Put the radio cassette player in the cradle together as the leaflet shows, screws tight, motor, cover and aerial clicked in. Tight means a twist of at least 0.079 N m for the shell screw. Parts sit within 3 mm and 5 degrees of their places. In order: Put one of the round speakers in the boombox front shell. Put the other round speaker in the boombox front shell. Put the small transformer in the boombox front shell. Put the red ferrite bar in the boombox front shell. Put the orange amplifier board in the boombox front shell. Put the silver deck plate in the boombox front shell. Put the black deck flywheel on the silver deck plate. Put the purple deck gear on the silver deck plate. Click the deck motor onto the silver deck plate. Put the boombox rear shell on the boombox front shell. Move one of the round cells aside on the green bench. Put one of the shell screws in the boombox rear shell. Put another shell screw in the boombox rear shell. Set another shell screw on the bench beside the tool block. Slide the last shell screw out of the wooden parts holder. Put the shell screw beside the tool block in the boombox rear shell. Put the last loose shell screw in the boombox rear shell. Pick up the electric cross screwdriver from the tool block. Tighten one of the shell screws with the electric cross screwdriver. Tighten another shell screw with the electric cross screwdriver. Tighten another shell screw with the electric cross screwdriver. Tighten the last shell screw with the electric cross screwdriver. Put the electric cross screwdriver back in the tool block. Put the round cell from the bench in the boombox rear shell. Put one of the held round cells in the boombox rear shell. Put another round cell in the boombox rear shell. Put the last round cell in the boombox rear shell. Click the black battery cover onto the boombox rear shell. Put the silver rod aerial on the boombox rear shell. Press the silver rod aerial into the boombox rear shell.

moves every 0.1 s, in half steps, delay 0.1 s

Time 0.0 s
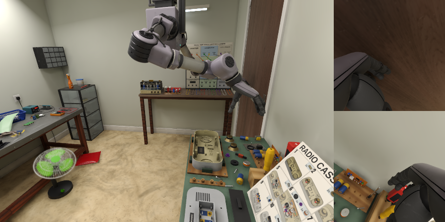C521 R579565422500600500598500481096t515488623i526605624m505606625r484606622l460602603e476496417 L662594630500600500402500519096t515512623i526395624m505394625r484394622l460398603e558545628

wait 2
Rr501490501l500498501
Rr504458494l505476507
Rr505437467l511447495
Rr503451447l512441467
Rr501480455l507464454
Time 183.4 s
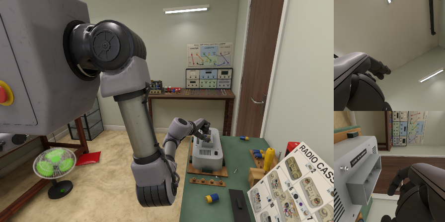C521 R549605440579561502510483598021t515522609i523571610m505544574r489540566l473538559e489583338 L362551436530517594501598482096t515512623i526395624m505394625r484394622l460398603e337557308

R576498460499500537500
R574508462496500537500
R568522467497498538500
R556536474499498537500
R547554476497500538500
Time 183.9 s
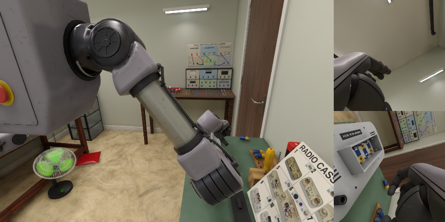C521 R567608430554584502513489599021t515521609i523571610m505544574r489540566l473538559e522566326 L362551436530517594501598482096t515512623i526395624m505394625r484394622l460398603e337557308

R538564480497500538500
R533572484499500537500
R532576485499500537500
R530576486499498537500
R530574489499498534500
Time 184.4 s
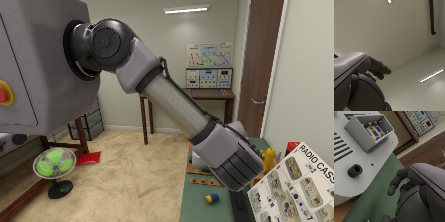C521 R576629425520598500515497599021t515521609i523571610m505544574r489540566l473538559e533558330 L362551436530517594501598482096t515512623i526395624m505394625r484394622l460398603e338557308

R525564490500500528500
R517552492499500524500
R511536494498500517500
R508520497500500510500
hold
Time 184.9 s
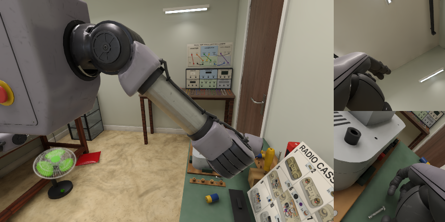C521 R580641423502600500515500599021t515521609i523571610m505544574r489540566l473538559e533559339 L362551436530517594502598482096t515512623i526395624m505394625r484394622l460398603e338557308

hold
R500500500
hold
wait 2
R498508501500496500500
R498514501498494501500t500501500i500499500
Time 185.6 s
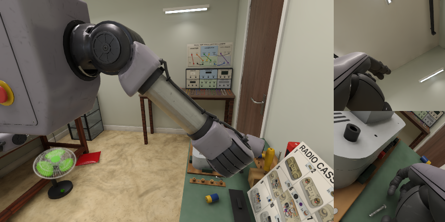C521 R580641423501600500515500599021t515521609i523571610m505544574r489540566l473538559e533559340 L362551436530517594502598482096t515512623i526395624m505394625r484394622l460398603e338557308

R498520501
R498520501500498500500
R500518500
R500514500500498500500
R500508500
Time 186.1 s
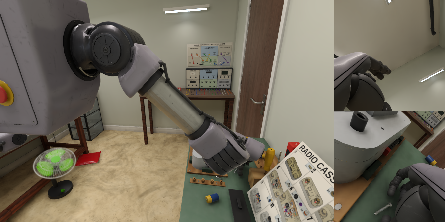C521 R580646423500600500512500599020t515522609i523570610m505544574r489540566l473538559e531562344 L362551436530517594502598482096t515512623i526395624m505394625r484394622l460398603e338557308

hold
hold
Rt500501500i500498500
Rt500504500i500495500
hold
Rt500503500i500495500
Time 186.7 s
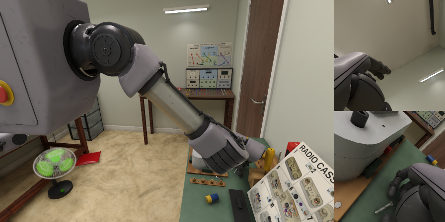C521 R580646423500600500511500599015t516525608i523566609m505544574r489540566l473538559e531562344 L362551436530517594502598482096t515512623i526395624m505394625r484394622l460398603e338557308

Rt500502500i500495500
Rt500502500i500496500
Rt500503500i500496500
Rt500503500i500496500
Rt500504501i500496501
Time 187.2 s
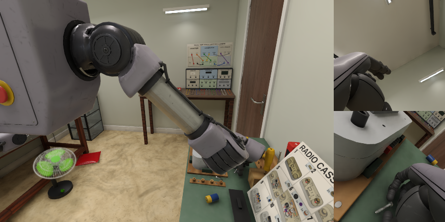C521 R580647423500600500512500599008t516529608i522559609m505544574r489540566l473538559e531562344 L362551436530517594502598482096t515512623i526395624m505394625r484394622l460398603e338557308

Rt500504501i500496501
Rt500504500i500496500
Rt500504500i500495500
Rt500504500i500495500
Rt500504500
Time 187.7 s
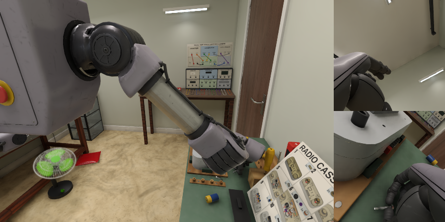C521 R580647423500600500511500599000t516534608i521553609m505544574r489540566l473538559e531562344 L362551436530517594502598482096t515512623i526395624m505394625r484394622l460398603e338557308

Rt500504500
Rt500499500
Rt500501499i500497498m500500499r500501499l500500499
Rt501502499i500496498m500500497r500500497l500500497
Rt501504499r500500497
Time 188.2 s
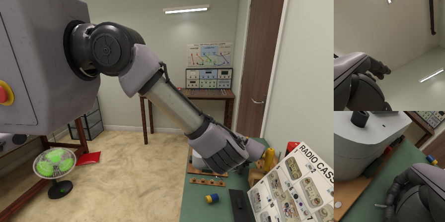C521 R580647423500600500512500599000t516536608i521550609m505544573r489540564l473538558e531562344 L362551436530517594502598482096t515512623i526395624m505394625r484394622l460398603e338557308

Rm500500497r500500497l500500498
Rm500500497r500500497l500500498
Rt500503499i500497498m500500497r500500497l500500498
Rm500500497r500500497l500500498
hold
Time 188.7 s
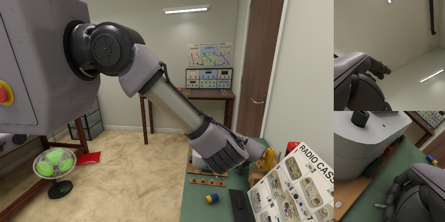C521 R580647423500600500512500599000t516537608i521549609m505544568r489540560l473538555e531562344 L362551436530517594502598482096t515512623i526395624m505394625r484394622l460398603e338557308

Ri500497499m500500497r500501498l500501498
hold
hold
R500494500
R500488500r500501500l500501499
R500484500t501503499
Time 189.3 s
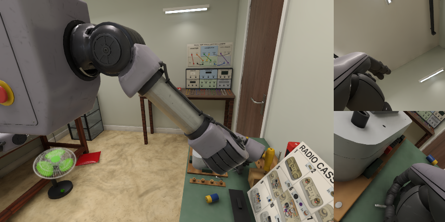C521 R580646423500600500512500599000t515537608i521549609m505544565r488541558l473539553e532561343 L362551436530517594502598482096t515512623i526395624m505394625r484394622l460398603e338557308

R500482500i500497498l500501500
R500482503500500497500
R497476505501502492500t501504499i500496498
R490456513502502483500
R484436518503502475500
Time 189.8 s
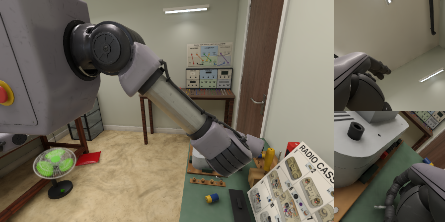C521 R580640424504600500512499599000t515537608i521549609m505544565r488542558l472540552e533559338 L362551436530516594502598482096t515512623i526395624m505394625r484394622l460398603e338557308

R479420525504504469500i500496497
R477410529504504466500
R474406531504504463500
R475412533504504463500
R468426540504504463500
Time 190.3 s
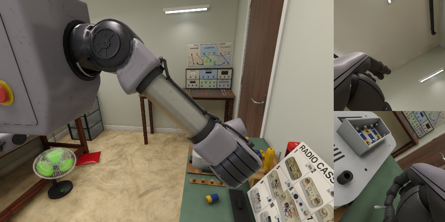C521 R575618431533594502514493599000t515538608i521549610m505544565r488542558l472540552e532559330 L362551436530516594502598482096t515512623i526395624m505394625r484394622l460398603e338557308

R464442551504504463500
R456464563504504463500
R450482573504504463500
R444496580503504462500
R443502583501504463500
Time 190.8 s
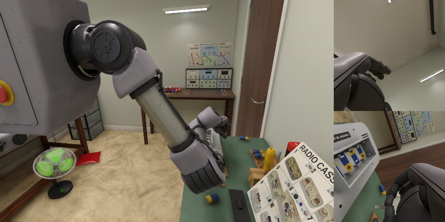C521 R567606444559580504514485598000t515538608i521549610m505544565r488542558l472540552e514574341 L362551436529517594502598482096t515512623i526395624m505394625r484394622l460398603e338557308

R442504587503504462500
R445504585504504463500
R447504578504504463500
R452502569503504465500
R452498571502502468500
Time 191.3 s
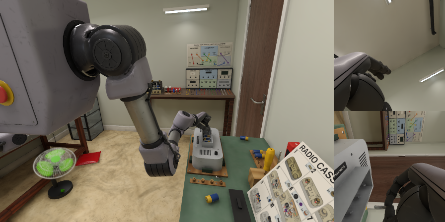C521 R553606466582557502513479597000t515538608i521549610m505544565r488542558l472540552e489582365 L362550436529516594502598482096t515512623i526395624m505394625r484394622l460398603e338557308

R453494576503502472500
R460494565504500476500
R470498546502500480500
R485508522501500489500
R496512508
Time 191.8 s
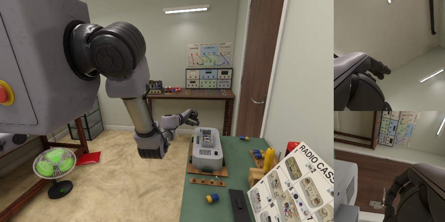C521 R542605484594534501509474596000t515538608i521549610m505544565r488542558l472540552e482577383 L362551436530517594502598482096t515512623i526395624m505394625r484394622l460398603e338557308

R501510502
hold
R500500500
hold
hold
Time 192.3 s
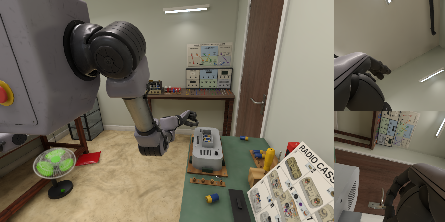C521 R541606485594534501509473596000t515538608i521549610m505544565r488542558l472540552e482577383 L362551436530517594502598482096t515512623i526395624m505394625r484394622l460398603e338557308

R500510500
R501522502
R501534502502500499500
R501542502
R501542502503500500500
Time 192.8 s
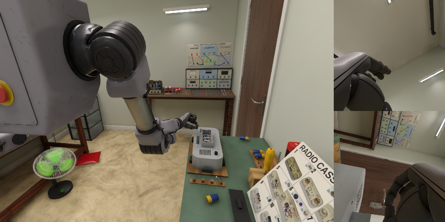C521 R542612485594533501509473596000t515538608i521549610m505544565r488542558l472540552e483576384 L362551436530517594502598482096t515512623i526395624m505394625r484394622l460398603e338557308

R500532503
R500524503
R500516500
R500510500
hold
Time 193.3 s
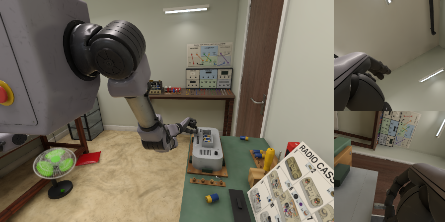C521 R542619485594533501509472595000t515538608i521549610m505544565r488542558l472540552e485574388 L362551436530517594502598482096t515512623i526395624m505394625r484394622l460398603e338557308

R501504502
Rt502504498
R504500502
hold
R504500502
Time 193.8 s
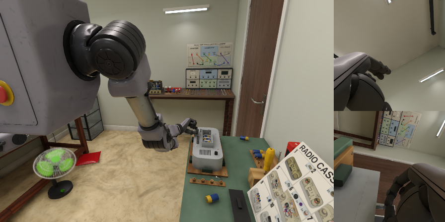C521 R542619485594534501509472596000t515538608i521549609m505544565r488542558l472540552e485574389 L362551436530517594502598482096t515512623i526395624m505394625r484394622l460398603e338557308

hold
R503502500
R499502498
R498504497
R496504498
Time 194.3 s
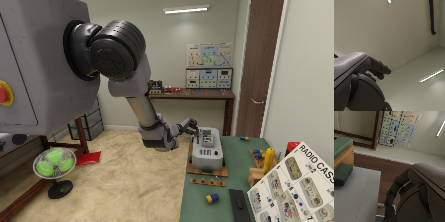C521 R542620485594534501509472596000t515538608i521550610m505544565r488542558l472540552e486574389 L362551436530517594502598482096t515512623i526395624m505394625r484394622l460398603e338557308

hold
hold
R500500500
hold
hold
R499502498
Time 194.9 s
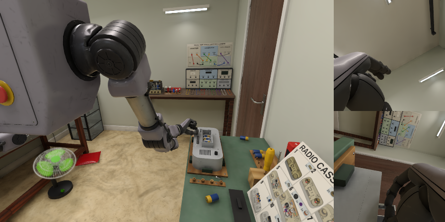C521 R542620485594534501509472596000t515538608i521549610m505544565r488542558l472540552e485574389 L362551436530517594502598482096t515512623i526395624m505394625r484394622l460398603e338557308

R496502498
R495502497
R496502498
R497504500
R497504500
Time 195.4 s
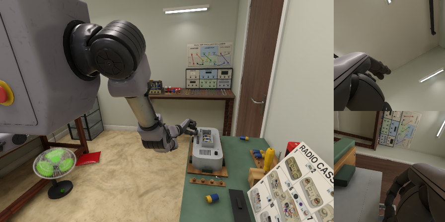C521 R541621485594533501509472596000t515537608i521549610m505544565r488542558l472540552e485574389 L362551436530517594502598482096t515512623i526395624m505394625r484394622l460398603e338557308

R499504498
hold
R500500500
hold
hold
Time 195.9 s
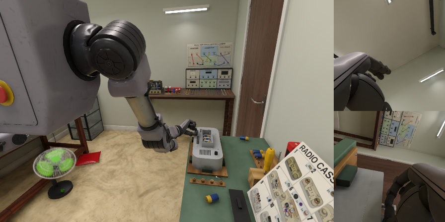C521 R541621485594533501509472596000t515537608i521549609m505544565r488542558l472540552e485574389 L362551436530517594502598482096t515512623i526395624m505394625r484394622l460398603e338557308

hold
Rt501502499i500497498
Rt499500500i500499500
Rt500499500i500501500
hold
Rt500499500i500502500
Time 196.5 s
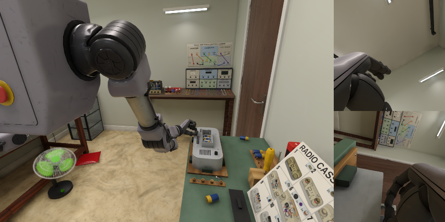C521 R541621485594534501509472596000t515537608i521550610m505544565r488542558l472540552e485574389 L362551436530517594502598482096t515512623i526395624m505394625r484394622l460398603e338557308

Rt500498500i500502500
Rt500495500i501508500m500500504r500499503l500499503
Rt500494500i501509500m500500506r500499505l500499504
Rt500497500m500500506r500499506l500499504
Rm500500505r500499505l500499504
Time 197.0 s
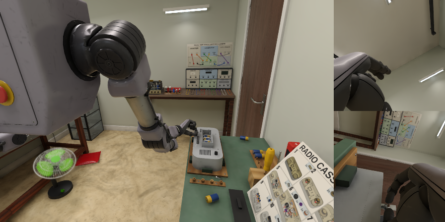C521 R541621485594534501509472596004t515532608i522558610m505544568r488541560l473539555e485574389 L362551436530517594502598482096t515512623i526395624m505394625r484394622l460398603e338557308

Rt500502500
Rm500500502
Rr500500501l500500501
Rm500500501
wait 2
R497486500
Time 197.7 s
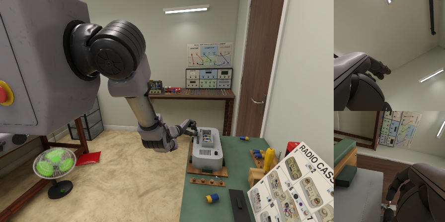C521 R541621485594534501509472596005t515533608i522560610m505544574r489540566l473538559e485574389 L362551436530517594502598482096t515512623i526395624m505394625r484394622l460398603e338557308

R493472498500502500500t500498500i500502500
R494466489502506503500t500494500i500505500
R498462481506510508500t500491500i501508500
R505456465513516513500t500490501i501510500
R510452449516522518500t500493500
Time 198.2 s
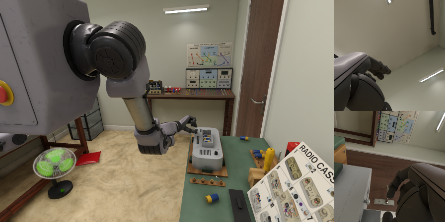C521 R541612480592539497517468593018t515524609i523569610m505544574r489540566l473538559e481578382 L362551436530517594502598482096t515512623i526395624m505394625r484394622l460398603e338557308

R513454433518526519500
R514462425518528519500
R514474430518528519500
R513484439518528519500
R516490439518528519500
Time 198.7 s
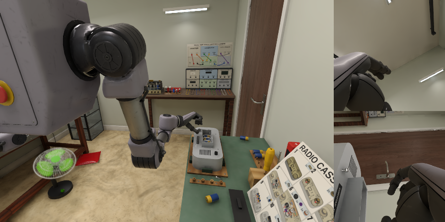C521 R543604462581557484545459579023t515520608i523573610m505544574r489540566l473538559e478582371 L362551436530517594502598482096t515512623i526395624m505394625r484394622l460398603e338557308

R516494434516528520500
R516498426516528520500
R516498426518528519500
R517496425518526519500
R517496425518526519500
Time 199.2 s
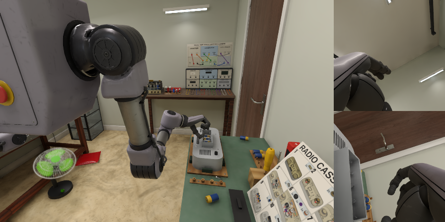C521 R547604443563574478570458559023t515520608i523573610m505544574r489540566l473538559e480584360 L362551436530517594501598482096t515512623i526395624m505394625r484394622l460398603e338557308

R518500427516528520500
R518502427516528520500
R516510436518528519500
R515520442518528519500
R513534449516528520500
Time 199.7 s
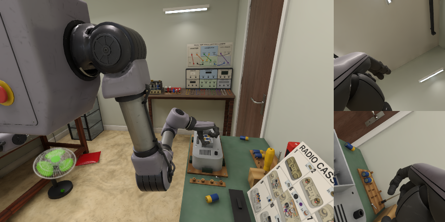C521 R550607425543588478588465533023t515520608i523573610m505544574r489540566l473538559e487584349 L362551436530517594501598482096t515512623i526395624m505394625r484394622l460398603e338557308

R512546454517526522500
R510558461516526520500
R510564467518526519500
R508568471518526519500
R509570470517526522500
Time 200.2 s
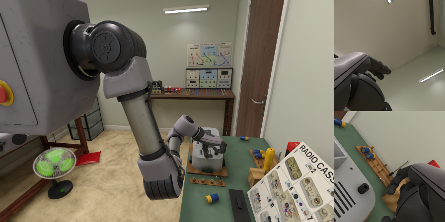C521 R552622415521597486598480505023t515520608i523573610m505544574r489540566l473538559e494582342 L362551436530517594501598482096t515512623i526395624m505394625r484394622l460398603e338557308

R508570471517526522500
R509566473518526519500
R507558477515522516500
R506544482510516513500
R503530488507510509500
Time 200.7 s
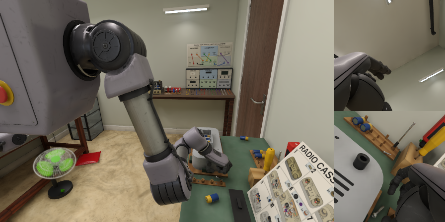C521 R553638409504600497599496484023t515520608i523573610m505544574r489540566l473538559e498580338 L362551436530517594501598482096t515512623i526395624m505394625r484394622l460398603e338557308

R502518493505506506500
R501510494502504503500
hold
hold
hold
R498506501
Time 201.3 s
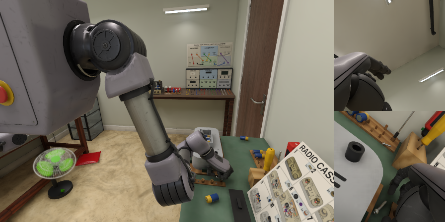C521 R553641408500600500598500480023t515520608i523573610m505544574r489540566l473538559e499580337 L362551436530517594502598482096t515512623i526395624m505394625r484394622l460398603e338557308

R498514501
R498520501
R500520500
R500516500
R500512500
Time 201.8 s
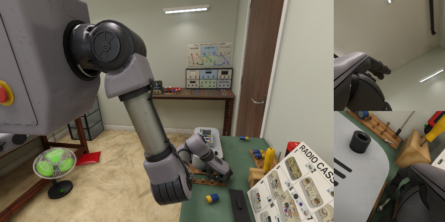C521 R553645408500600500598500480023t515520608i523573610m505544574r489540566l473538559e498580338 L362551436530517594502598482096t515512623i526395624m505394625r484394622l460398603e338557308

R498508501
hold
hold
Rt501502500i500499500
Rt500505500i499495500
hold
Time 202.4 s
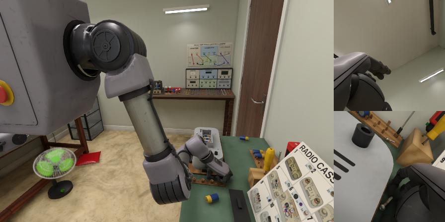C521 R553646408500600500598500480021t515521608i523572609m505544574r489540566l473538559e497581338 L362551436530517594502598482096t515512623i526395624m505394625r484394622l460398603e338557308

Ri500496500
Ri499496500
Ri499496501
Rt500502501i499496501
Rt500503500i499496500
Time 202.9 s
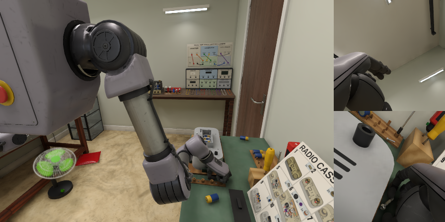C521 R553647408500600500598500480014t515525608i523565609m505544574r489540566l473538559e497581338 L362551436530517594502598482096t515512623i526395624m505394625r484394622l460398603e338557308

Rt500504500i499495500
Rt500504500i499495500
Ri499496500
Rt500503500i499496500
Rt500503500i499496500
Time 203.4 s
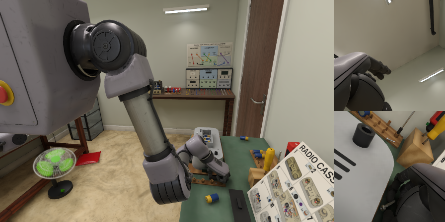C521 R553647408500600500598500480005t515530608i522558609m505544574r489540566l473538559e497581338 L362551436530517594502598482096t515512623i526395624m505394625r484394622l460398603e338557308

Rt500504500i499496500
Rt500504501i500496501
Rt500504501i500496501
Rt500504500
Rt500499500i500499500
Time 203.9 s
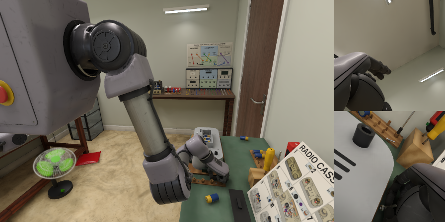C521 R553646408500600500598500480000t515536608i521551610m505544574r489540566l473538559e497581338 L362551436530517594502598482096t515512623i526395624m505394625r484394622l460398603e338557308

Rt501502499i500498498m500500499r500500499l500500499
Rt501503498i500497497m500500497r500500497l500500497
Ri500497498
Rt501504499i500497499m500500497r500500497l500500498
Rm500500497r500500497l500500498
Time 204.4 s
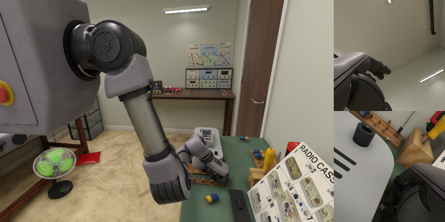C521 R553647408500600500598500480000t515537607i521550609m505544571r489540563l473538557e497581338 L362551436530517594502598482096t515512623i526395624m505394625r484394622l460398603e338557308

Rm500500497l500500498
Rm500500497r500500497l500500498
hold
Rm500500497r500501498l500501498
hold
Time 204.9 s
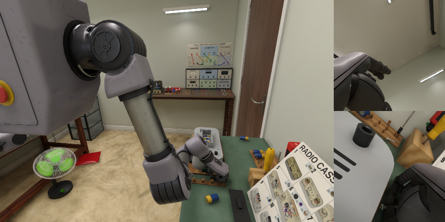C521 R553647408500600500598500480000t516537608i521550609m505544567r489540559l473538554e497581338 L362551436530517594502598482096t515512623i526395624m505394625r484394622l460398603e338557308

hold
R500494500m500501499r500501499l500501499
R500488500
R502484499t500503499i499495497
R503484500
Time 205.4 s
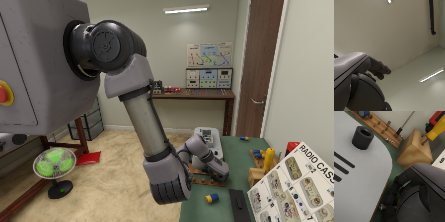C521 R553645408500600500598500480000t516538608i521550609m505545565r488542558l472540552e498580338 L362551436530517594502598482096t515512623i526395624m505394625r484394622l460398603e338557308

R504484502500494500500
R505484503500488500500
R510478503500480500500
R517470505500472500500
R521464507500466500500
